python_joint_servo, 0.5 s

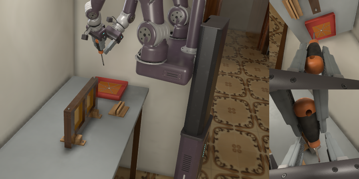R joints 0 14 45 110 105 42 -2, 411 -48 376, 32 64 -70, 95 -24 21, 49. L joints -17 13 37 99 57 31 -140, 411 -20 404, 6 -47 -88, 95 -25 21, 33. Torso joints 940. Base. Camera -326 1354 928, 32 -84 -44, -92 -39 8
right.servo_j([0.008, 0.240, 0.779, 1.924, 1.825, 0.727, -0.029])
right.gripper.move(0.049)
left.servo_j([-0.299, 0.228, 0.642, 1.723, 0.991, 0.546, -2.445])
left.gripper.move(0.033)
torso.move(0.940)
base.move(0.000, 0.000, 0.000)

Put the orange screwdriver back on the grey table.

right.servo_j([0.007, 0.242, 0.778, 1.923, 1.825, 0.727, -0.027])
right.gripper.move(0.000)
left.servo_j([-0.298, 0.227, 0.643, 1.723, 0.992, 0.546, -2.446])
left.gripper.move(0.000)
